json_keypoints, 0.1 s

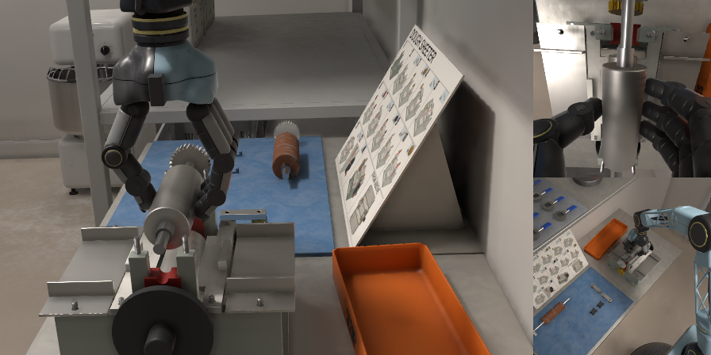R 680 -274 183, 0 1 -100, 100 9 1, 43, tips 0 -34 175, 30 33 178, 0 33 178, -30 33 178. Camera 892 -1083 503, -12 93 -35, 99 11 -4
{"arm": {"points": [679.2, -275.1, 303.2, 648.3, -276.6, 183.0, 711.4, -271.1, 183.4], "thumb": [0.0, -34.0, 175.3], "index": [30.3, 32.7, 177.7], "middle": [0.0, 32.7, 177.8], "ring": [-30.3, 32.6, 178.0]}}

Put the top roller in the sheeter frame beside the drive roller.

{"arm": {"points": [678.5, -273.5, 294.0, 655.5, -274.8, 173.8, 703.7, -270.6, 174.2], "thumb": [0.0, -6.5, 165.4], "index": [30.3, 17.5, 173.8], "middle": [0.0, 16.5, 173.5], "ring": [-30.3, 16.2, 173.4]}}
